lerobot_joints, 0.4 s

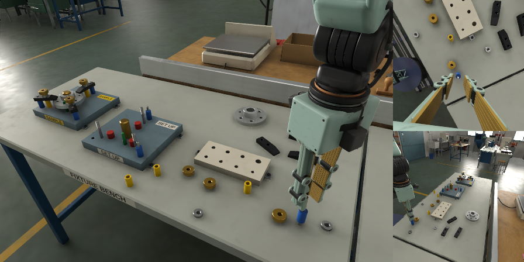R joints 15 39 107 0 34 -72, 750 -192 107, 0 0 -100, 83 -55 0, 36. Torso joints 159. Base. Camera 287 -204 579, 69 43 -58, 50 -86 -5
{"j1.pos": 15.1, "j2.pos": 39.3, "j3.pos": 106.9, "j4.pos": 0.4, "j5.pos": 33.9, "j6.pos": -71.8, "grip.pos": 20, "t1.pos": 158.7, "forward.pos": 0.0, "left.pos": 0.0, "turn_left.pos": 0.0}

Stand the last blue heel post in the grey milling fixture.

{"j1.pos": 15.0, "j2.pos": 40.3, "j3.pos": 107.4, "j4.pos": 0.2, "j5.pos": 32.3, "j6.pos": -71.6, "grip.pos": 20, "t1.pos": 158.6, "forward.pos": 0.1, "left.pos": 0.2, "turn_left.pos": 0.0}
